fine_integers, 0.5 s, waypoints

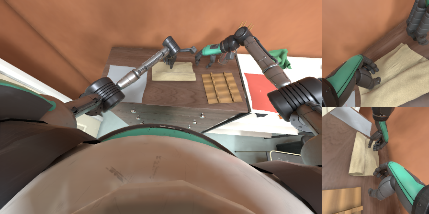R 588 -166 217, 1 0 -100, 31 95 1, 44, tips 15 17 124, 21 76 125, 4 76 125, -12 77 121, -28 79 109. L 578 22 194, -6 -1 -100, -99 -11 6, 17, tips 15 -31 124, 21 -62 125, 4 -63 125, -13 -63 121, -28 -65 109. Base. Head 9 66. Camera 72 9 720, 38 6 -92, 15 -99 0
58784,-16550,21651,4911,30970,68,4429,1495,1680,12437,2114,7619,12516,444,7599,12515,-1238,7662,12125,-2779,7861,10911,57824,2225,19428,23049,-20625,-636,1664,1517,-3100,12438,2110,-6247,12497,368,-6281,12523,-1254,-6277,12132,-2801,-6515,10922,0,0,0,1503,11483

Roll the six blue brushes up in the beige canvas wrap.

58762,-16577,21610,4755,31032,49,4456,1508,1707,12359,2110,7628,12515,443,7591,12518,-1236,7677,12126,-2773,7880,10910,57879,1852,18891,23061,-20625,-628,1650,1518,-3103,12441,2107,-6290,12517,366,-6271,12523,-1256,-6272,12110,-2796,-6508,10923,0,20,0,1475,11474
